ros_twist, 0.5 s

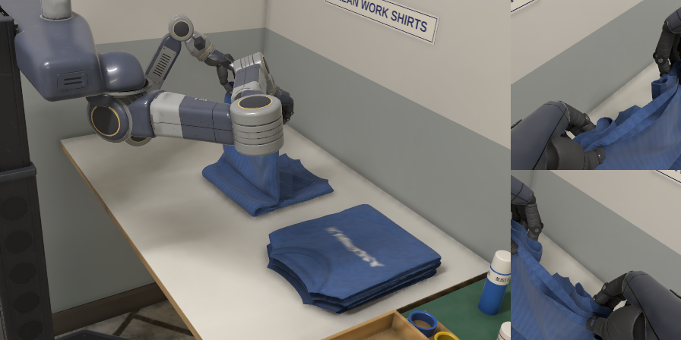R 514 -106 1061, 8 25 -97, 95 27 15, 1, tips 16 50 123, 22 65 125, 5 66 125, -12 57 121, -27 62 109. L 520 64 1060, 7 -25 -97, -95 28 -14, 1, tips 16 -50 122, 21 -65 125, 4 -65 124, -12 -57 120, -28 -62 110. Base. Camera -328 -1288 1692, 50 72 -47, 84 -54 7

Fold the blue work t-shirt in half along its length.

right_twist: {linear: {x: -0.110, y: -0.001, z: 0.078}, angular: {x: 0.01, y: -0.19, z: 0.01}}
right_gripper: {position: 0.000}
right_thumb: {thumb_x: 0.000, thumb_y: 0.000, thumb_z: 0.000}
right_index: {index_x: 0.000, index_y: 0.000, index_z: 0.000}
right_middle: {middle_x: 0.000, middle_y: 0.000, middle_z: 0.000}
right_ring: {ring_x: 0.000, ring_y: 0.000, ring_z: 0.000}
right_little: {little_x: 0.000, little_y: 0.000, little_z: 0.000}
left_twist: {linear: {x: -0.109, y: 0.001, z: 0.082}, angular: {x: -0.01, y: -0.20, z: -0.01}}
left_gripper: {position: 0.000}
left_thumb: {thumb_x: 0.000, thumb_y: 0.000, thumb_z: 0.000}
left_index: {index_x: 0.000, index_y: 0.000, index_z: 0.000}
left_middle: {middle_x: 0.000, middle_y: 0.000, middle_z: 0.000}
left_ring: {ring_x: 0.000, ring_y: 0.000, ring_z: 0.000}
left_little: {little_x: 0.000, little_y: 0.000, little_z: 0.000}
cmd_vel: {linear: {x: 0.000, y: 0.000}, angular: {z: 0.000}}
